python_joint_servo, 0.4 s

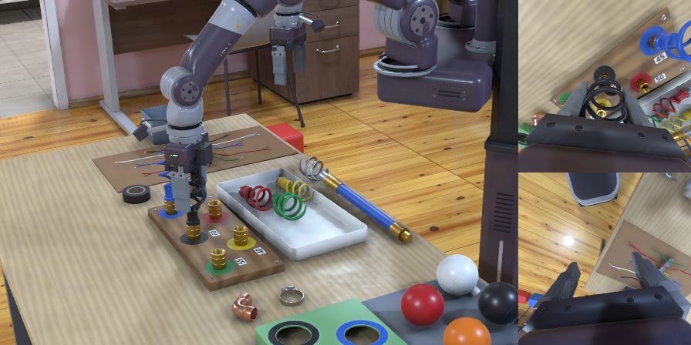R joints -31 30 20 94 0 36 31, 414 27 177, 0 0 -100, 0 100 0, 94. L joints 57 50 25 59 0 45 129, 339 609 105, 0 0 -100, 10 -100 0, 59. Torso joints 764. Camera -513 1854 803, 45 -80 -40, -88 -47 -4
right.servo_j([-0.546, 0.527, 0.342, 1.643, 0.000, 0.631, 0.546])
right.gripper.move(0.094)
left.servo_j([0.987, 0.870, 0.442, 1.038, 0.002, 0.790, 2.251])
left.gripper.move(0.059)
torso.move(0.764)

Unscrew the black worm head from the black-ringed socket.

right.servo_j([-0.546, 0.524, 0.343, 1.646, 0.000, 0.628, 0.546])
left.servo_j([0.988, 0.869, 0.437, 1.038, 0.001, 0.807, 2.479])
left.gripper.move(0.030)
